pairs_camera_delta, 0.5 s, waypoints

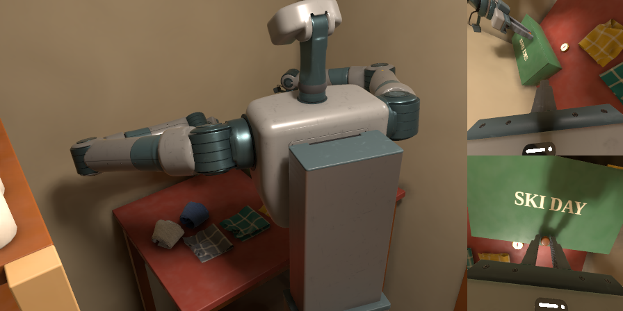R 251 -79 1750, 9 86 51, 86 -32 40, 27. L -9 -30 1550, 42 26 87, 24 89 -38, 0. Base. Camera 980, -7 -86 -50

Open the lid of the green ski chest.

R: position x=+0 y=+0 z=+0 rotation rx=+0.3 ry=+0.0 rz=+0.0 grip=-8 | base forward=+0 left=+0 turn_left=+0.0
